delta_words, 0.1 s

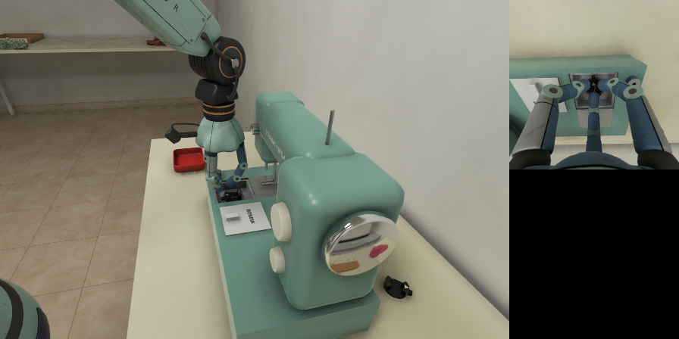R -62 347 516, 0 100 0, 31 0 95, 16, tips 0 -16 147, 14 8 147, -14 8 147. Base. Camera 447, 1 52 85, 100 -2 0

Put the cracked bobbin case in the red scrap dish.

R right 2 down 4 away 1 ccw 1 open 1t500500500i500500500m500500500
